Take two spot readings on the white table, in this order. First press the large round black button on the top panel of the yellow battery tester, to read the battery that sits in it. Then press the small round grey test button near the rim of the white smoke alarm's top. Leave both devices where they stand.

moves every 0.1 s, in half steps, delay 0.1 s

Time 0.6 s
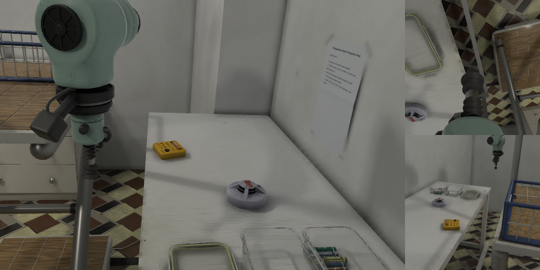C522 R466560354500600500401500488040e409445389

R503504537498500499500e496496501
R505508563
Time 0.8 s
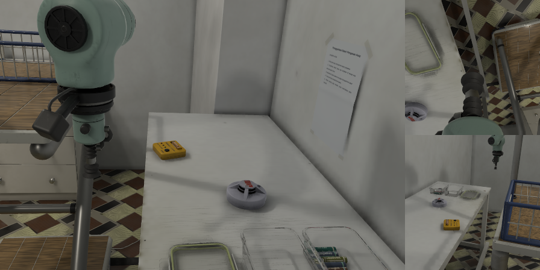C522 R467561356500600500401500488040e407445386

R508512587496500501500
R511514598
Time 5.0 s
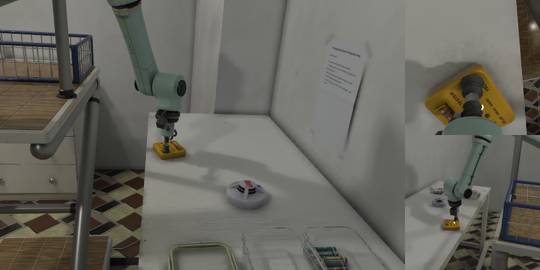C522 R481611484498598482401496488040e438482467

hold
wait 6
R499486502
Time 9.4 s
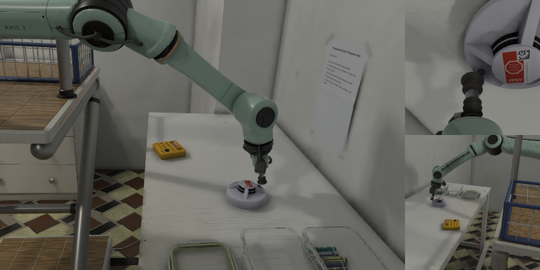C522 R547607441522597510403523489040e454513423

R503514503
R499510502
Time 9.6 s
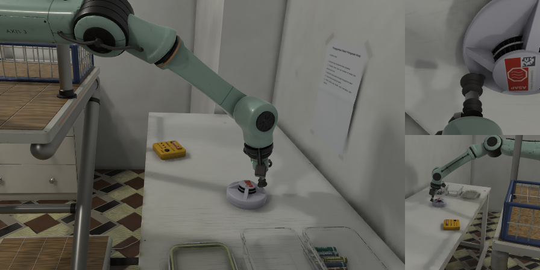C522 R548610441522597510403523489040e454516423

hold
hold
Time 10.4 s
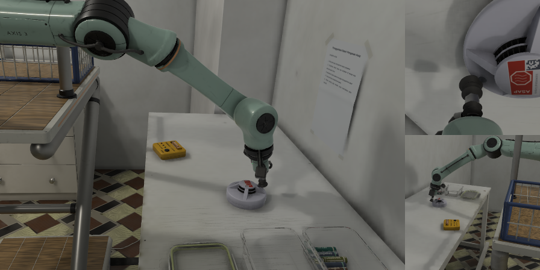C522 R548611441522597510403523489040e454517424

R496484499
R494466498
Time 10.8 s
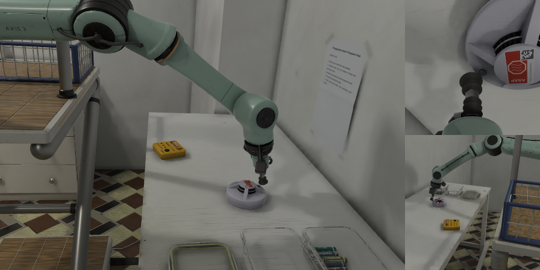C522 R548608441522597510403523489040e454514423

R480406496e483412480
R474404496e478408483
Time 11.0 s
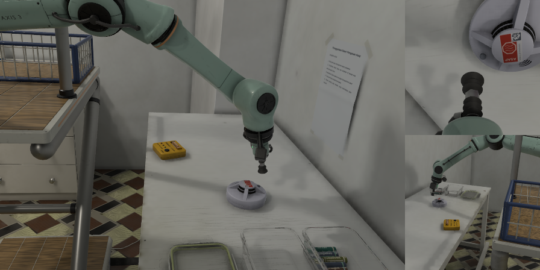C522 R546597441523597510404524489040e453505421

R468418496e476418484
R467440498e479436487
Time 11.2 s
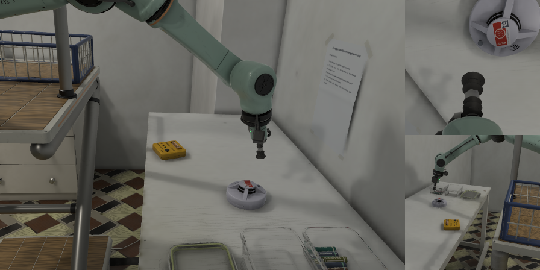C522 R543587440523597510404524489040e451495419

R480468498e488466492
Re497492497
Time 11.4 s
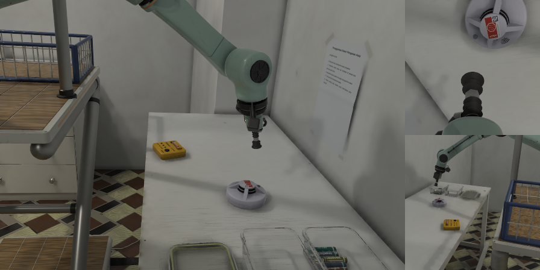C522 R540582439523597510404524489040e448487417

hold
hold
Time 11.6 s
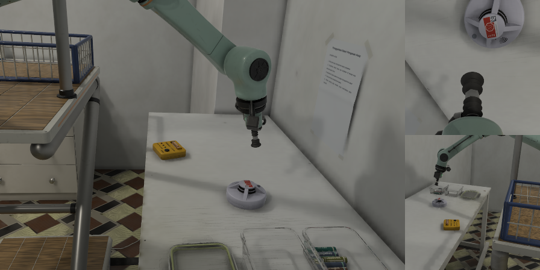C522 R540581439522597510403524489040e448486417

hold
hold
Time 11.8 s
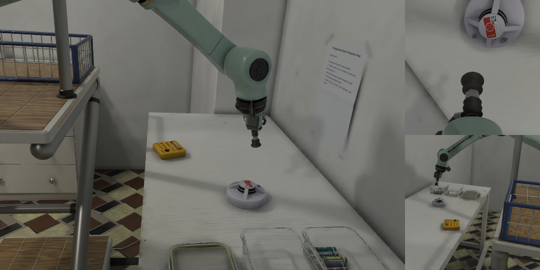C522 R540581439522597510403523489040e448486417

hold
hold
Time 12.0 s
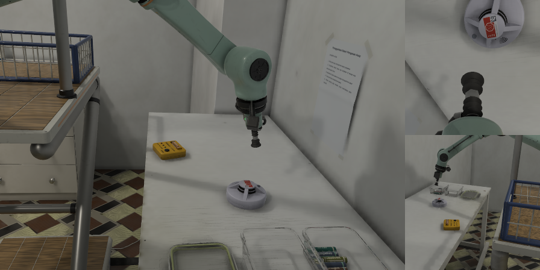C522 R540581439522597510403523489040e448486417

hold
hold
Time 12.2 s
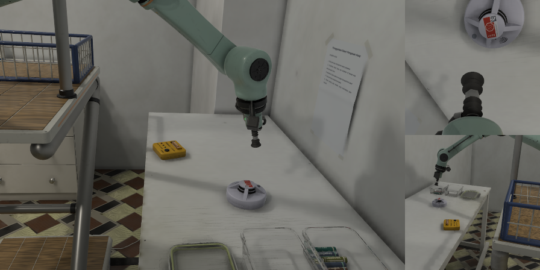C522 R540582439522597510403523489040e448486417

done
